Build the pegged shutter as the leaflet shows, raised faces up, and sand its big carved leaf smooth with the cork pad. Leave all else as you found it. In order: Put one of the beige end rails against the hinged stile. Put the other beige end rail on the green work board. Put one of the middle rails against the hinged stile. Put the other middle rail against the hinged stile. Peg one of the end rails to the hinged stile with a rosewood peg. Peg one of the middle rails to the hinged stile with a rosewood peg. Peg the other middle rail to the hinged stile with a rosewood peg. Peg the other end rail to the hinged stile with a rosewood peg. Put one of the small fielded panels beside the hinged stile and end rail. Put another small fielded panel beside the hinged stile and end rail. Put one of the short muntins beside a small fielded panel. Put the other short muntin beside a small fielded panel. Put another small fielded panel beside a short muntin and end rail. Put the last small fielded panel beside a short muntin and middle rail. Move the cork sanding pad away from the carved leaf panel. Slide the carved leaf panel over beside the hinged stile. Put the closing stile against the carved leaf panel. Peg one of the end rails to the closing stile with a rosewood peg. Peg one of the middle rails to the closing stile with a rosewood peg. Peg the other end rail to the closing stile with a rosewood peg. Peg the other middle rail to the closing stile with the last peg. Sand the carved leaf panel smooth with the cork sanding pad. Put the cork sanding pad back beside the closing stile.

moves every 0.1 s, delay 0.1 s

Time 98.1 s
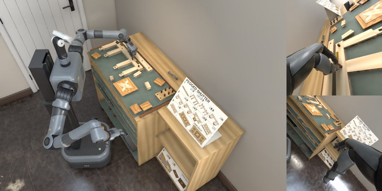C549 R452820435500600500567500574096t517487622i529606623m506607625r482607621e361813427 L475844666503600499421503561000t517465623i524445626m506455564r486457556e368791672

R500500500 L500506499
L500507499
L500507500e501500500
L500508500e501500500
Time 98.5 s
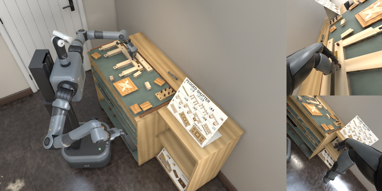C549 R453820435500600500567500574096t517487622i529606623m506607625r482607621e361813427 L475847666503600499421503561000t517465623i524445626m506455564r486457556e369792672

L500509500
L500508500
L500505500t503486496
hold
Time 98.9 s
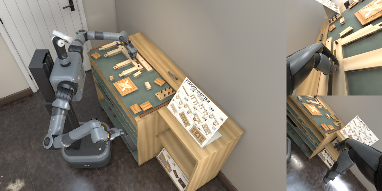C549 R453820435500600500567500574096t517487622i529606623m506607625r482607621e361813427 L475850666503600499421503561000t517465623i524445626m506455564r486457556e369793672

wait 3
Lt502493498i499508497
Lt500501500i500501500
Li500499500
Lt500501500i500499500
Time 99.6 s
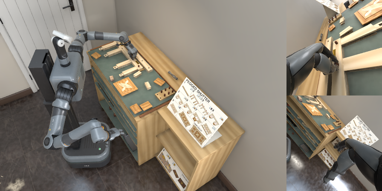C549 R452820435500600500567500574096t517487622i529606623m506607625r482607621e361813427 L475850666503600499421503561000t516466624i524445626m506455564r486457556e369793672

Lt500502500i500498500
Lt500503500i500497500
Lt501509500i501490499m500501504r500502504
Lt501507500i501492499m500502507r500503506
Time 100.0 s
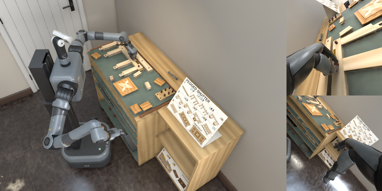C549 R453820435500600500567500574096t517487622i529606623m506607625r482607621e361813427 L475851666503600499421503561003t516468624i524442626m506455564r486457556e369793672

L500500501m500502507r500502508
Li500499500m500500506
Lm500499504r500500504
Lm500499503
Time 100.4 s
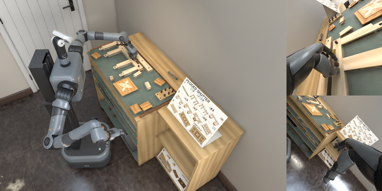C549 R453820435500600500567500574096t517487622i529606623m506607625r482607621e361813427 L475851666503600499421503561012t517474624i525435625m506457571r487460564e369793672

L500498500m500500502
L500497500r500500501
L499493500t500499500
L499489500t500497500
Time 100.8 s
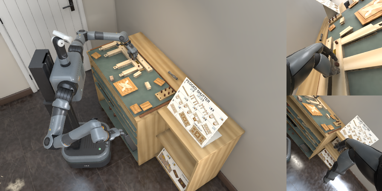C549 R453820435500600500567500574096t517487622i529606623m506607625r482607621e361813427 L475850666503600499421503561013t517475624i525435625m506456575r487460566e369793672

L502483496
L506478489
L514479478
L522489464
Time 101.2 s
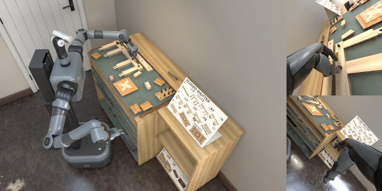C549 R453820435500600500567500574096t517487622i529606623m506607625r482607621e361813427 L476843664503600499421503561010t517472624i525435625m506456575r487460567e369790672

L527498455
L529500453
L529500453500500500500
L528500452
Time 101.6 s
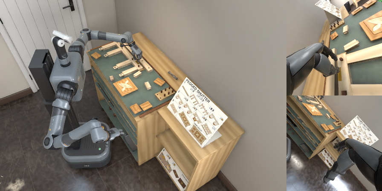C549 R453820435500600500567500574096t517487622i529606623m506607625r482607621e361813427 L487840647503600500421502561010t517472624i525435625m506456575r487460567e380791672

L528501452500499500500
L529501452
L529500452
L529500452
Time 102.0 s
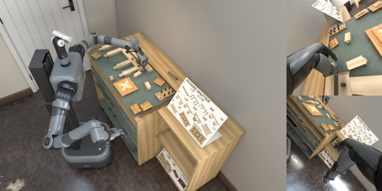C549 R453820435500600500567500574096t517487622i529606623m506607625r482607621e361813427 L500841626502600500420501560010t517472624i525435625m506456575r487460567e395798667

L528500452500500500500
L528500452
L528500453
L529500453500500500500
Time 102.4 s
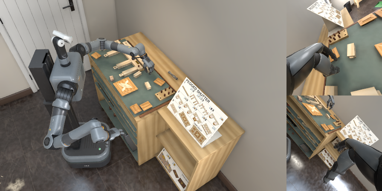C549 R453820435500600500567500574096t517487622i529606623m506607625r482607621e361813427 L512841606501600500420501560010t517472624i525435625m506456575r487460567e412804657

L529500453
L529501452
L528501453
L528500454
